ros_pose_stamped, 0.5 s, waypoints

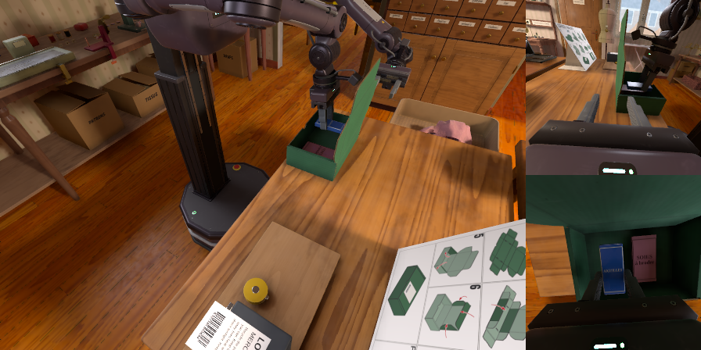R 454 36 840, 17 -1 -98, -1 -100 1, 39. L 569 210 887, -1 -98 -17, -100 1 0, 51. Base. Camera 655 -658 1324, -38 58 -72, 86 51 -4
right_pose: {position: {x: 0.4543, y: 0.0359, z: 0.8405}, orientation: {x: 0.996, y: -0.005, z: 0.087, w: 0.003}}
right_gripper: {position: 0.0389}
left_pose: {position: {x: 0.5690, y: 0.2096, z: 0.8874}, orientation: {x: 0.539, y: -0.545, z: 0.450, w: 0.459}}
left_gripper: {position: 0.0505}
base: {forward: 0.0000, left: 0.0000, turn_left: 0.000}

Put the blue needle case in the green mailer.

right_pose: {position: {x: 0.4542, y: 0.0354, z: 0.7837}, orientation: {x: 0.996, y: -0.008, z: 0.086, w: 0.001}}
right_gripper: {position: 0.0341}
left_pose: {position: {x: 0.5691, y: 0.2087, z: 0.8876}, orientation: {x: 0.539, y: -0.545, z: 0.450, w: 0.458}}
base: {forward: -0.0001, left: -0.0004, turn_left: 0.000}
